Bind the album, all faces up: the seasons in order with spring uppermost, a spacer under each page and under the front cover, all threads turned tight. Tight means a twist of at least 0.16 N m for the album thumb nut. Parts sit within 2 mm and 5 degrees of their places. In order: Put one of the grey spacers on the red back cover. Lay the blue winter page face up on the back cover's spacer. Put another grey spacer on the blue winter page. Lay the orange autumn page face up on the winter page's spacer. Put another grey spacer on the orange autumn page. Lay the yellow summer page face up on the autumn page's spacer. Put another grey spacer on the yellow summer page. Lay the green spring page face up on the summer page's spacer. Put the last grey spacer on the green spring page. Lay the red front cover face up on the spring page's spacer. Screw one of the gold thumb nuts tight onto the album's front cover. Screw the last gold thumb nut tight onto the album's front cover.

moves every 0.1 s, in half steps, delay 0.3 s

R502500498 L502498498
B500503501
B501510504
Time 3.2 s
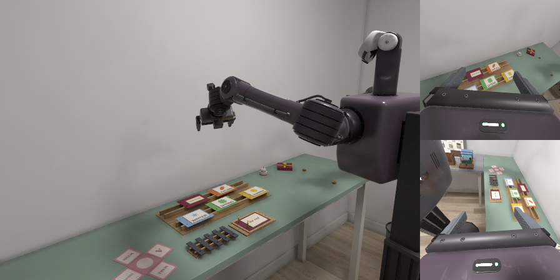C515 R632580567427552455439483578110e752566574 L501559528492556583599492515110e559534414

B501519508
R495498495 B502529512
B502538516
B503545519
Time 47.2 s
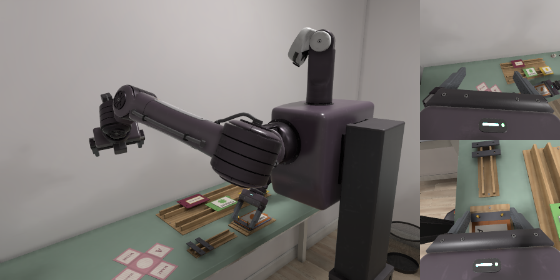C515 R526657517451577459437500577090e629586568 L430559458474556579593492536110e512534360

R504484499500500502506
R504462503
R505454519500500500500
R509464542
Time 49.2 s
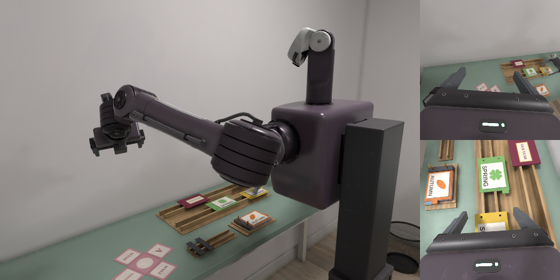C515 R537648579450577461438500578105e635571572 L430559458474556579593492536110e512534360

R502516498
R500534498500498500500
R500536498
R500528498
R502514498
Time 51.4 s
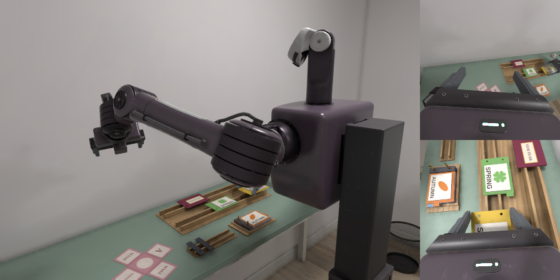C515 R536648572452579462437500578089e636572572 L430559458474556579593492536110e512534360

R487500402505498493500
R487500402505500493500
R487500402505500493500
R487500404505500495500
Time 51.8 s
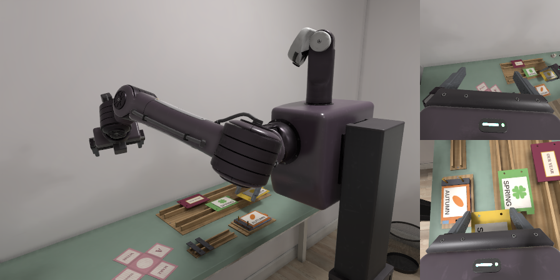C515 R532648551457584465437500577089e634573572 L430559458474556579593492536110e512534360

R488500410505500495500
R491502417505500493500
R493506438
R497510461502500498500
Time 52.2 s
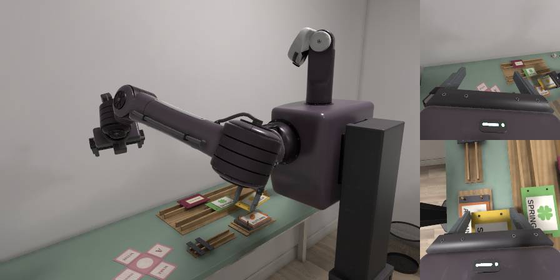C515 R529648532461587468437500578089e627576572 L430559458474556579593492536110e512534360

R501510482
R503506494
hold
hold
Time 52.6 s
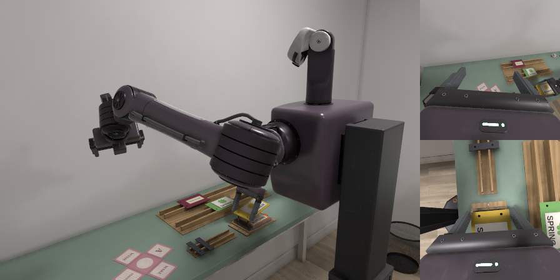C515 R526650517464589471437500578089e617581571 L429559458474556579593492536110e512534360

hold
hold
R502502500
R502506500500502500500
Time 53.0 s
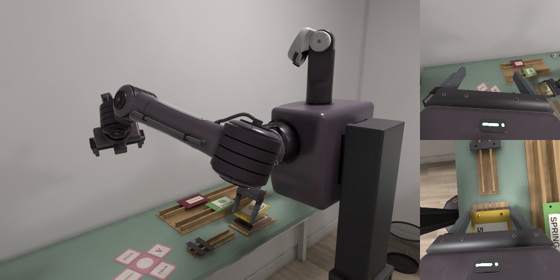C515 R527650517464589471437500578089e617581571 L430559458474556579593492536110e512534360

R502510500
R502510500
R502510498
R502512498
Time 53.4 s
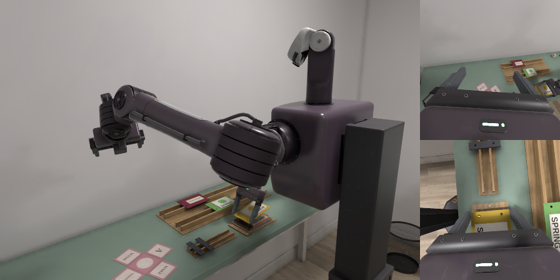C515 R526652517464589471438500578089e617581571 L430559458474556579593492536110e512534360

R504506503
R508504503
R506504501497500506500
R504502501492500511500
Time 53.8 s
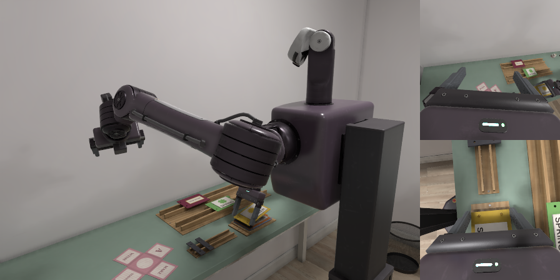C515 R526654517464589471438500578089e617582571 L430559458474556579593492536110e512534360

R502502500489500514500
R502504500487500516500
R500506500487500516500
R500506500489500514500
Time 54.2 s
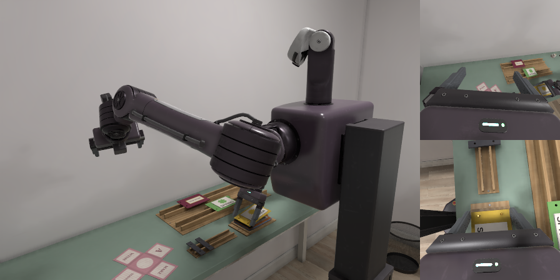C515 R527655517460586468438500578089e621583570 L430559458474556579593492536110e512534360

hold
R502502498498500502500
hold
R502502498500500500500
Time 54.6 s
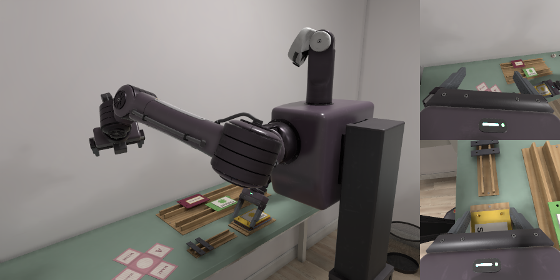C515 R527656517451578461438500578089e630584568 L430559458474556579593492536110e512534360

R502498500
hold
hold
hold
R502500498500500500510
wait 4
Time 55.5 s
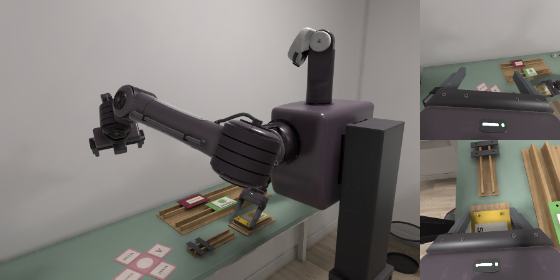C515 R526656517451578461438500578089e630584568 L430559458474556579593492536110e512534360

hold
R504498501500500500506
R502480498
R499460496
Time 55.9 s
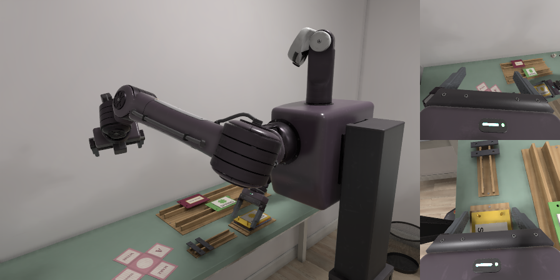C515 R526656517451578461438500578099e630585568 L430559458474556579593492536110e512534360

R483462483
R461476467
R440490448500500502500
R426498438
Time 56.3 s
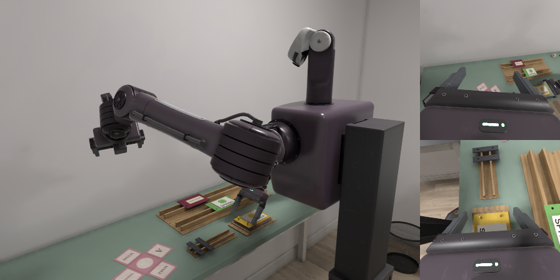C515 R525650516451578461438500578105e628583569 L430559458474556579593492536110e512534360

R421502433500500502500
R419502430
R421502431498500502500
R425502433
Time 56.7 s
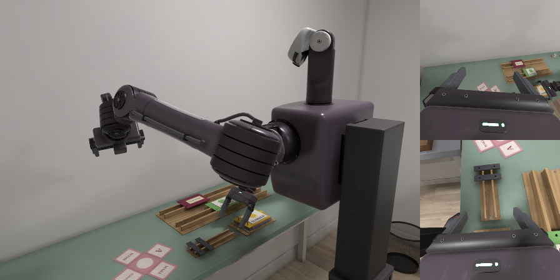C515 R511649505450577460438500578105e614588568 L429559458474556579593492536110e512534360

R437502446500500502500
R453500459
R474498475
R492498490
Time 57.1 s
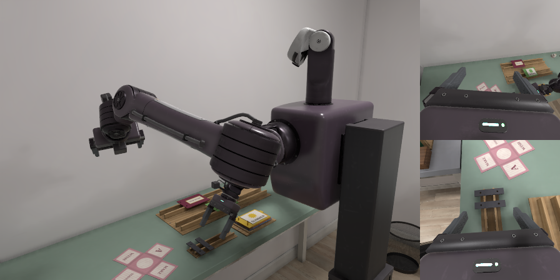C515 R493650490450576459437501578105e593592560 L429559458474556579593492536110e512534360

R500498498
hold
hold
hold
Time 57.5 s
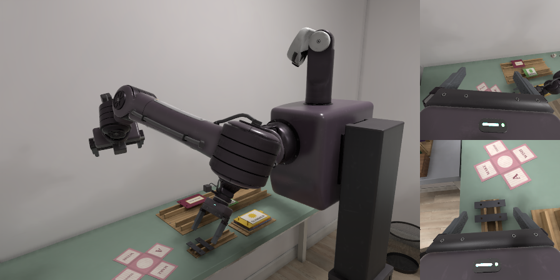C515 R487650485450576459437500578105e585593556 L430559458474556579593492536110e512534360

R502516500
R502534498
R502534498
R504526499
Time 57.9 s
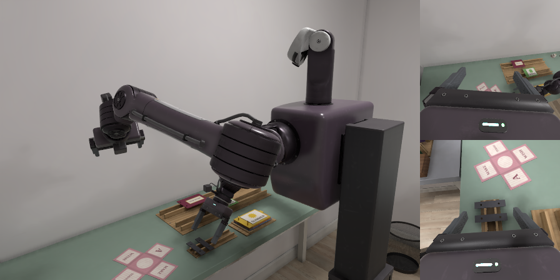C515 R487651485449576459437500578105e585593556 L430559458474556579593492536110e512534360

R504514501
hold
hold
R502498500500498500481
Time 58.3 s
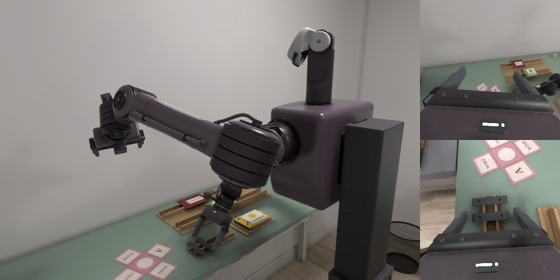C515 R487658485450576459437500578105e585595554 L430559458474556579593492536110e512534360

hold
hold
hold
hold
hold
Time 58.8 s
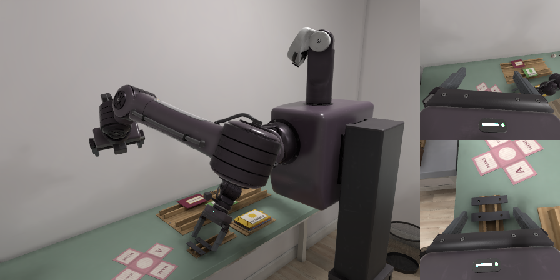C515 R487658485450576459437500577105e585595554 L430559458474556579593492536110e512534360

R502496498
R502478498500500502496
R504458501
R514450511502500498500
R527456519503500496500
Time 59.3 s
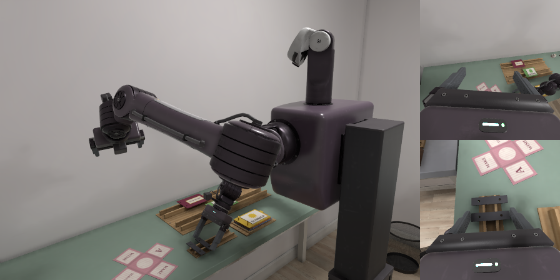C515 R487658485450576459437500577090e585595554 L430559458474556579593492536110e512534360

R546474537503500494500
R566492551505500493500
R576500561508500491500
R578502563508500489500
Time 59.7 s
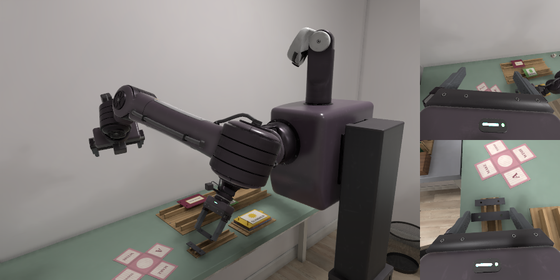C515 R491648488451577460437500578089e589591560 L429559458474556579593492536110e512534360

R578502563508500489500
R578500563508500491500
R574500560508500491500
R569502555506500491500
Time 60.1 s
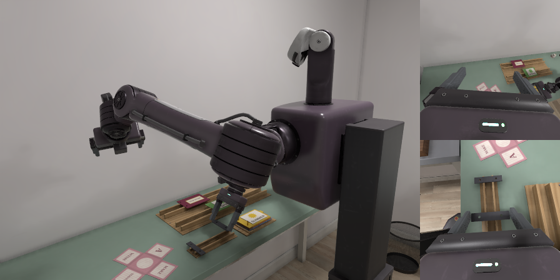C515 R506648500455582464437500578089e599587566 L430559458474556579593492536110e512534360

R553508542505500493500
R532512524
R517512509
R506506503500500498500
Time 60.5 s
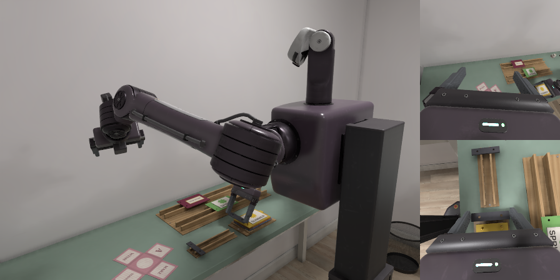C515 R523648515462587469437500578089e616581571 L430559458474556579593492536110e512534360

R502502500
hold
hold
hold
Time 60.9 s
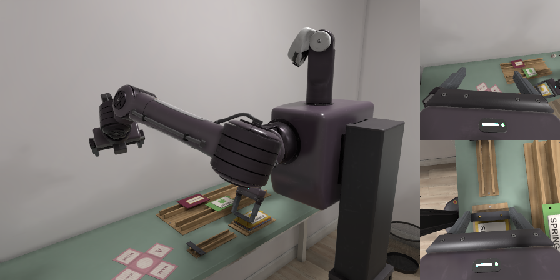C515 R526650517463588470437500578089e618581571 L430559458474556579593492536110e512534360

R502502498
R502506498500498500500
R502508498
R502508500
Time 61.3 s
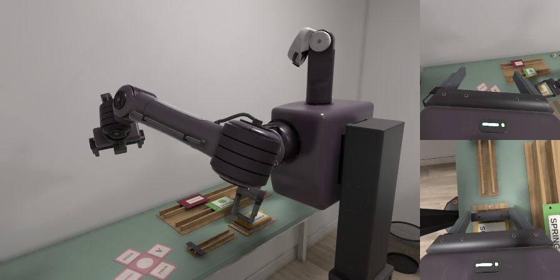C515 R526651517463588470437500578089e618582571 L430559458474556579593492536110e512534360

R502508500
R500512498
R502508500
R506504503500500502500
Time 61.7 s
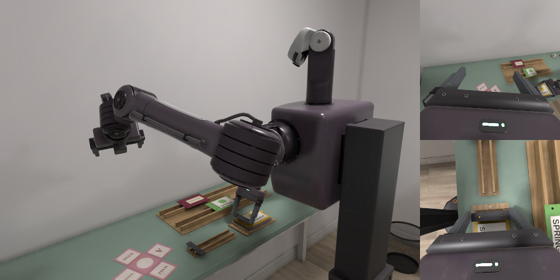C515 R526652517464588470436500577089e617582571 L430559458474556579593492536110e512534360

R508504503497500504500
R506504501494500509500
R504504501490500512500
R502502500487500516500
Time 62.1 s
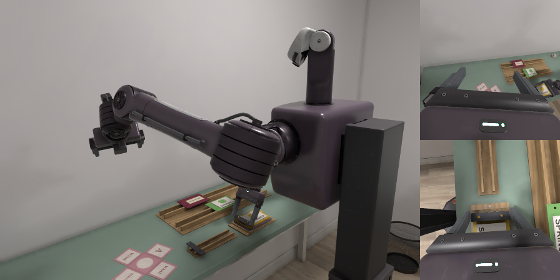C515 R526654517462587469437500577089e619583570 L429559458474556579593492536110e512534360

R502502498487500516500
R500504498489500514500
R500504500492500511500
hold
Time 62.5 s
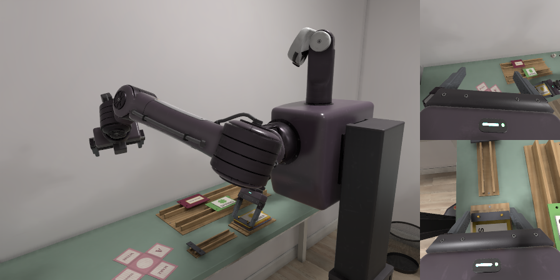C515 R526655517454581463437500577089e625584569 L430559458474556579593492536110e512534360

hold
R502500500500500498510
hold
hold
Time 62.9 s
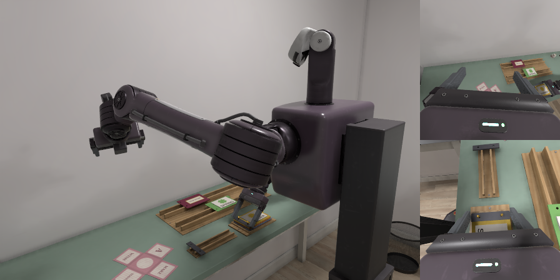C515 R526655517449576459436499577089e631585568 L430559458474556579593492536110e512534360

hold
R502500498
hold
R502496498500500500506
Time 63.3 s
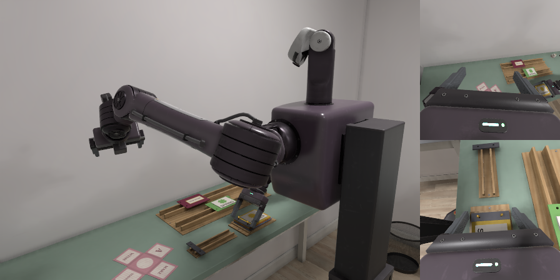C515 R526656517450576459436500577099e630585568 L430559458474556579593492536110e512534360

R502478500
R499462506
R484464521
R468474539
R453486556
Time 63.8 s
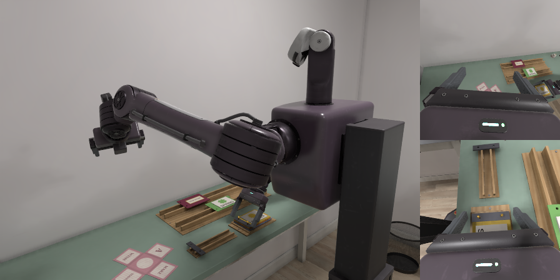C515 R526654517450576459436500577105e630584568 L430559458474556579593492536110e512534360

R443496569
R440498574
R438498574500502502500
R440498572
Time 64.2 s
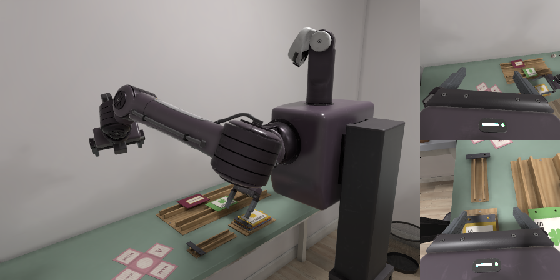C515 R517648527450576459436500577105e623582571 L430559458474556579593492536110e512534360

R443498569
R453496556
R468498541
R484498523
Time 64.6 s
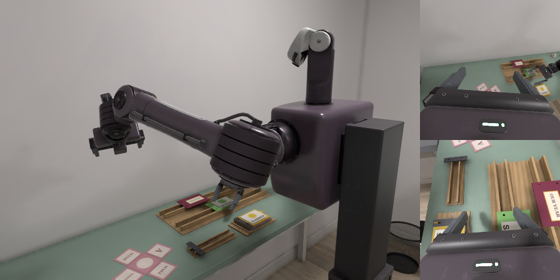C515 R505648542450576459437500578105e614580571 L429559458474556579593492536110e512534360

R494498509
hold
hold
hold
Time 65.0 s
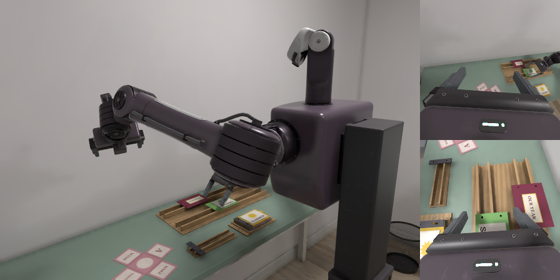C515 R497648552449576459437500578105e605578571 L429559458474556579593492536110e512534360

hold
R502516498
R503534496
R503536496
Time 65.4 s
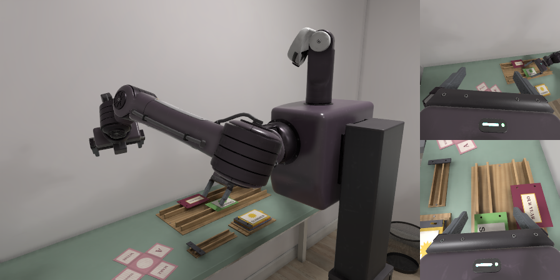C515 R496648552449576459437500578105e605578571 L430559458474556579593492536110e512534360

R502526500
R502514500
hold
hold
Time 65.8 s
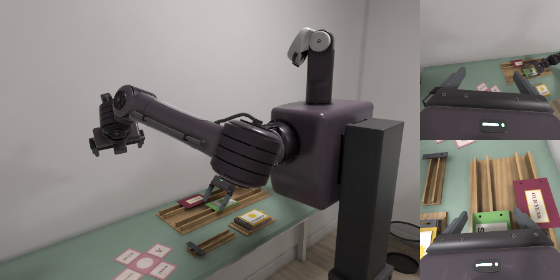C515 R496654551449576459437500578105e604581570 L430559458474556579593492536110e512534360

R504498499500500500481
hold
hold
hold
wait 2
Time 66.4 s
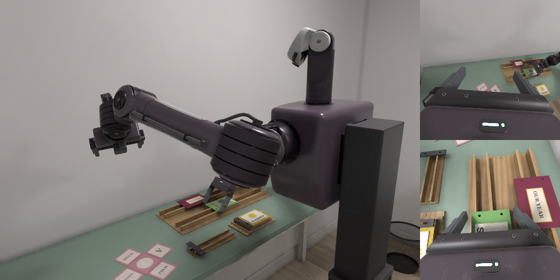C515 R496656551449576459437500578105e603581569 L430559458474556579593492536110e512534360

R502494500
R502476498
R507456495500500498496
R522458480503500496500
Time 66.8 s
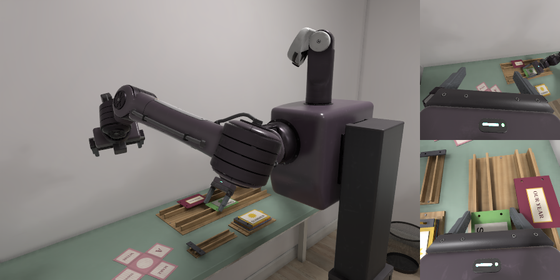C515 R496656551449576459437500578089e603581569 L430559458474556579593492536110e512534360

R540472460505500495500
R556488439507500493500
R568498427508500491500
R573500422508500489500
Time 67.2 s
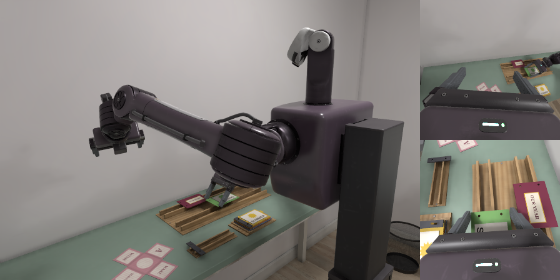C515 R498649549450577460437500578089e606579571 L429559458474556579593492536110e512534360

R573502422508498489500
R569502425508498489500
R564502430508500489500
R550506446505500493500
